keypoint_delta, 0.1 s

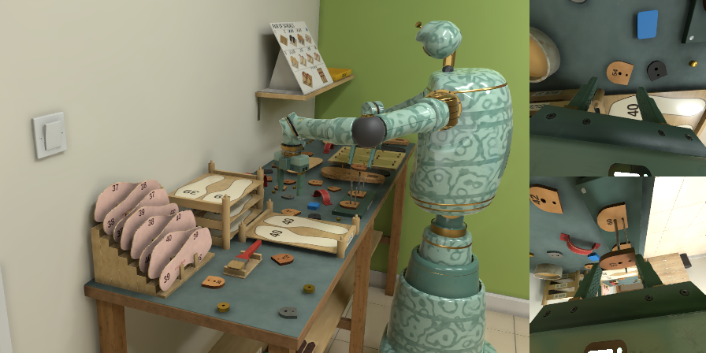R 345 516 1822, -27 79 -55, 92 3 -39, 58. L 93 560 1657, 0 100 0, 77 1 -64, 67. Base. Camera 645, 1 30 95, 100 -2 0

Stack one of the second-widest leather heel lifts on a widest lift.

R501508497507499497488499504 L500500500 B500500500
